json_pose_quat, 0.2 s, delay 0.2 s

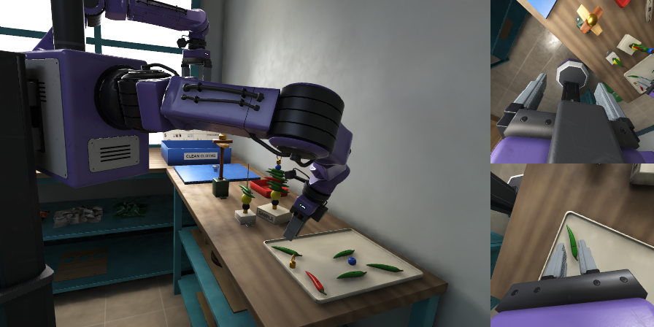R 410 -398 68, -2 38 -93, 100 3 0, 25. L 523 92 444, 0 0 -100, 0 -100 0, 94. Base. Camera -279 -709 426, 80 56 -23, 58 -81 6
{"right": {"position": [0.410, -0.398, 0.068], "rotation": [0.140, -0.682, -0.705, -0.133], "gripper": 0.025}, "left": {"position": [0.523, 0.092, 0.444], "rotation": [0.000, -1.000, 0.000, 0.000], "gripper": 0.094}, "base": [0.000, 0.000, 0.000]}

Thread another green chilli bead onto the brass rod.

{"right": {"position": [0.409, -0.399, 0.065], "rotation": [0.136, -0.683, -0.705, -0.133]}}
